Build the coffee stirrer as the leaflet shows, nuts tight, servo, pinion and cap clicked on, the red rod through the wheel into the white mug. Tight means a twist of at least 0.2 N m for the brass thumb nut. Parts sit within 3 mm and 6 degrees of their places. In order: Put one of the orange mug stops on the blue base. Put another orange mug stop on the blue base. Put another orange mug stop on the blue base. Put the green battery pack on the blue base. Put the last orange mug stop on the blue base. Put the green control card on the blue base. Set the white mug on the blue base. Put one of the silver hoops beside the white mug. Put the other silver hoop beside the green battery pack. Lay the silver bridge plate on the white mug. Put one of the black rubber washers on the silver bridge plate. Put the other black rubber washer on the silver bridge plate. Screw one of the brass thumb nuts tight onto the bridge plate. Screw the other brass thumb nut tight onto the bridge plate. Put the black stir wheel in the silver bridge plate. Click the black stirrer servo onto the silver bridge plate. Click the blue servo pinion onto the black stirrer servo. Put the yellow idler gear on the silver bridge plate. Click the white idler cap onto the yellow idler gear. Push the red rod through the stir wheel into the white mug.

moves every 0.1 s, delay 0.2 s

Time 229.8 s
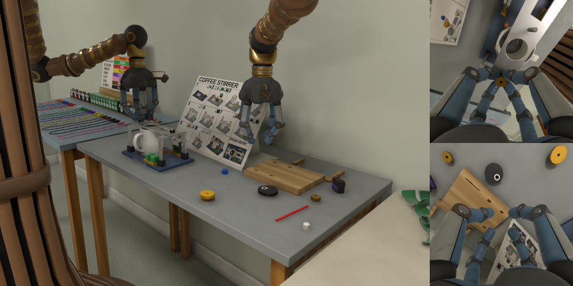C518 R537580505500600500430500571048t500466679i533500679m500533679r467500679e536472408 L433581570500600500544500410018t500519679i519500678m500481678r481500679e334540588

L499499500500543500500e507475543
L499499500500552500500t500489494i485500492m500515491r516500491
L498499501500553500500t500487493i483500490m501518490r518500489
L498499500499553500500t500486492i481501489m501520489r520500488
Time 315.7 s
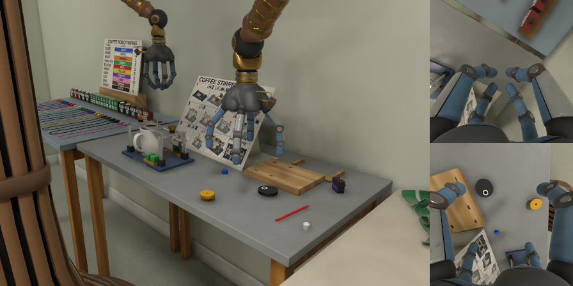C518 R525582485499600500403500523180t500400679i600500679m500600679r401500679e539448405 L440564648499600500453499588032t500526679i525500679m500474679r475500678e354433650

R524508477500485499500e488508481
R523511478500486500500e489511484
R522513477500487500500e488514484
R517519482500490499500e490520489
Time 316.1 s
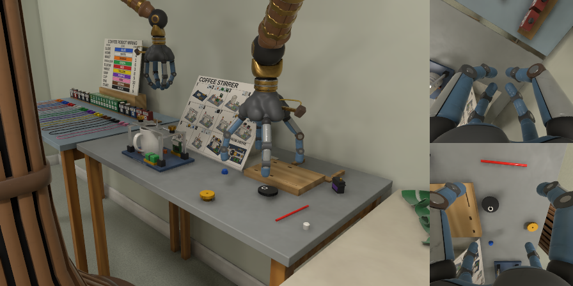C518 R537586475499600500400499500180t500400679i600500679m500600678r401500679e533450394 L440564648499600500453499588032t500526679i525500679m500474679r475500678e355434650

R509527489500494499500e496522499
R504528494500496499500e496527502
R503525497e491533498
R501521499500499499500e492530500
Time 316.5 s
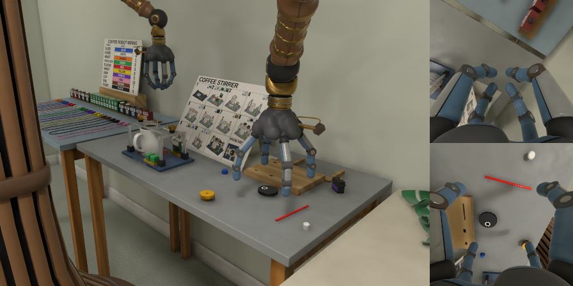C518 R544596468499600500401499486180t500400679i600500679m500600679r401500679e529457389 L440564647499600500453499588032t500526679i525500679m500474679r475500678e355434650

R499518499
R498511499
R499503500
hold
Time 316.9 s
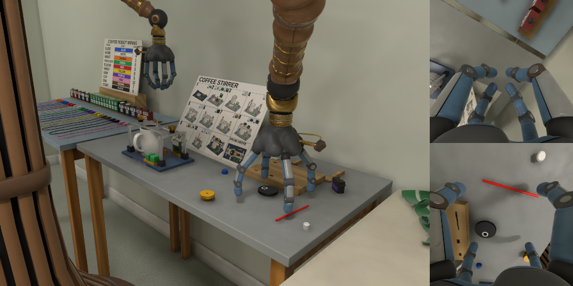C518 R544606467499600500401499484180t500400679i600500679m500600678r401500679e526468388 L440564648499600500453499588032t500526679i525500679m500474679r475500678e355433650

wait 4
R498499501
hold
hold
R499505500
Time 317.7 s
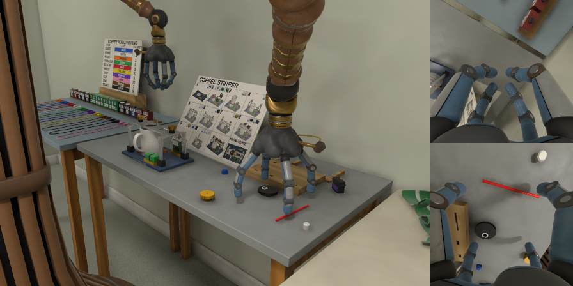C518 R544606468500600500401500484180t500400679i600500679m500600678r401500679e526469389 L440564648499600500453499588032t500526679i525500679m500474679r475500678e355434650

R500511499
R500512499
R500510499
R498506500
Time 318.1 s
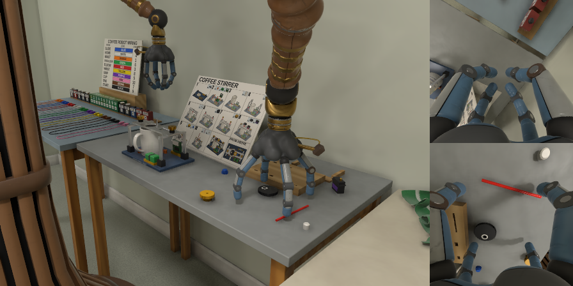C518 R544608468500600500401500484180t500400679i600500679m500600678r401500679e526471390 L440564648499600500453499588032t500526679i525500679m500474679r475500678e355434650

hold
hold
hold
Rt500506500i494500500m500493500r506500500
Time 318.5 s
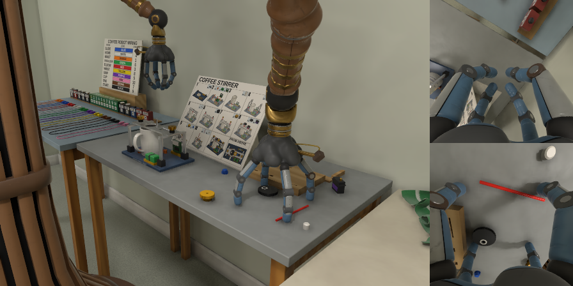C518 R544612468500600500401500484180t500400679i600500679m500600678r401500679e525473390 L440564648499600500453499588032t500526679i525500679m500474679r475500678e355434650

R499500500t500512500i488500500m500488500r512500500
Rt500511500i488500500m500487500r512500500
Rt500507500i488500500m500487500r512500500
Rt500504500i487500500m500487500r513500500
Rt500504500i487500500m500487500r512500500
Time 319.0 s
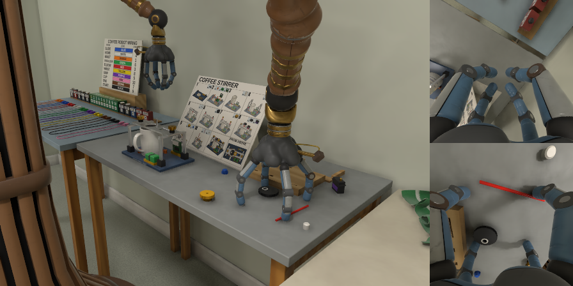C518 R544612468500600500401500484159t500411679i589500679m500589678r411500679e525473390 L440564648499600500453499588032t500526679i525500679m500474679r475500678e355434650

Rt500507500i487500500m500487500r512500500
Rt500509500i488500500m500487500r512500500
Rt500509500i488500500m500488500r512500500
Rt500509500i488500500m500488500r512500500
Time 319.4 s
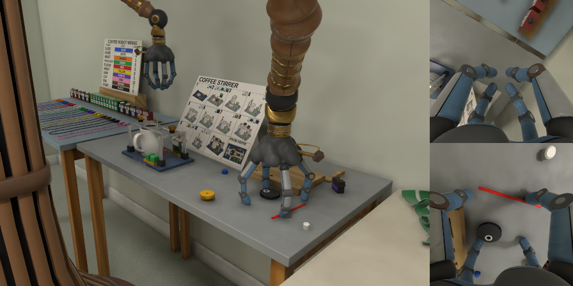C518 R544612468500600500401500484137t500417679i574500679m500573678r425500679e525473390 L440564648499600500453499588032t500526679i525500679m500474679r475500678e355434650

Rt500509500i488500500m500488500r512500500
Rt500511500i488500500m500488500r512500500
Rt500512500i489500500m500495500r512500500
Rt500512500i495500500m500496500r505500500
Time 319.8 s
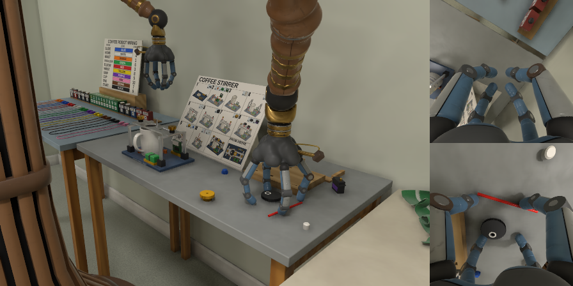C518 R544612468500600500401500484110t500429679i560500679m500558679r440500679e525473390 L440564648499600500453499588032t500526679i525500679m500474679r475500678e355434650

Rt500512500i496500500m500496500r504500500
Rt500501500i499500500m500499500
Rt500503498i491500498m500492498r510500498
Rt500507498i486500497m500486497r514500497
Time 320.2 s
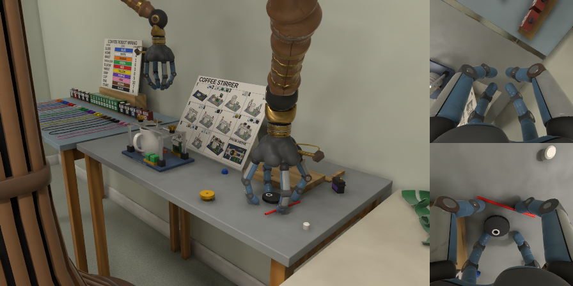C518 R544612468500600500401500484087t500444679i551500679m500551679r449500679e525473390 L440564648499600500453499588032t500526679i525500679m500474679r475500678e355434650

Rt500511498i484500496m500484496r515500496
Ri490500497r510500497
Rt500499502i511500503m500511503r489500503
Ri514500504m500515504r486500504
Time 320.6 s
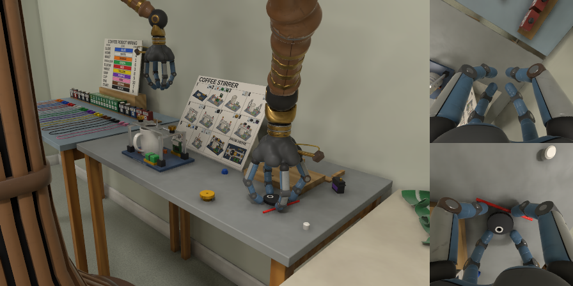C518 R544612468500600500401500484067t500452677i538500676m500538676r462500676e525473390 L440564648499600500453499588032t500526679i525500679m500474679r475500678e355434650

Ri513500503r487500503
Ri505500501m500504501r496500501
R499500503
R498500506
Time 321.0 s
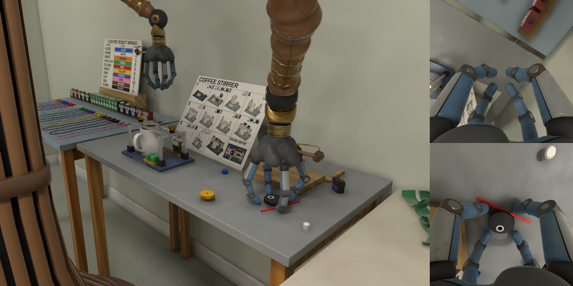C518 R544612468500600500401500484078t500451679i548500679m500548679r452500679e525473390 L440564648499600500453499588032t500526679i525500679m500474679r475500678e355434650

R498500507i499500500r499500500
R498500507
R498500507
R498500507
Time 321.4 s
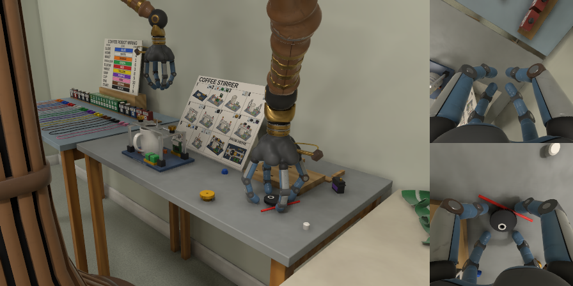C518 R544612470500600500401500484078t500451679i550500679m500549679r452500679e526474392 L440564648499600500453499588032t500526679i525500679m500474679r475500678e355434650

R498500507r499500500
R498500507
Ri498500500
Rr499500500
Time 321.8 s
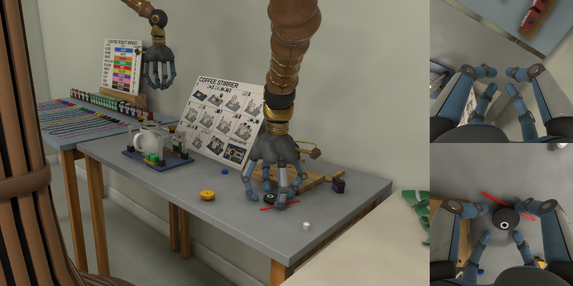C518 R544612473500600500401500484078t500451679i550500679m500549679r451500679e527475394 L440564648499600500453499588032t500526679i525500679m500474679r475500678e355434650

hold
hold
hold
R498498500r501500500
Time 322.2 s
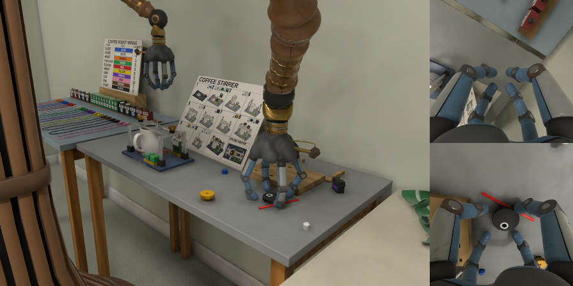C518 R544612474500600500401500484078t500451679i548500679m500549679r451500679e527475394 L440564648499600500453499588032t500526679i525500679m500474679r475500678e355434650

R498490500
R499483499500501500500
R500483496500505500500i501500500
R500487493500509500500
